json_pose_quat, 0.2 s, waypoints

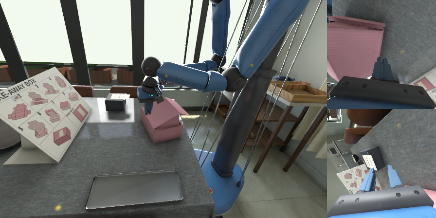R 464 -248 110, 76 -18 -63, -58 25 -77, 36. L 500 39 135, 1 -21 -98, 100 7 -1, 5. Base. Camera 626 643 489, -28 -83 -48, -96 28 7
{"right": {"position": [0.464, -0.248, 0.110], "rotation": [0.284, -0.522, 0.737, -0.323], "gripper": 0.036}, "left": {"position": [0.500, 0.039, 0.135], "rotation": [0.076, 0.678, 0.727, -0.076], "gripper": 0.005}, "base": [0.000, 0.000, 0.000]}

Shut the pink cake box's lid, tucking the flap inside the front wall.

{"right": {"position": [0.409, -0.241, 0.122], "rotation": [0.275, -0.464, 0.793, -0.282], "gripper": 0.022}, "left": {"position": [0.500, 0.034, 0.133], "rotation": [0.076, 0.675, 0.730, -0.079], "gripper": 0.032}}
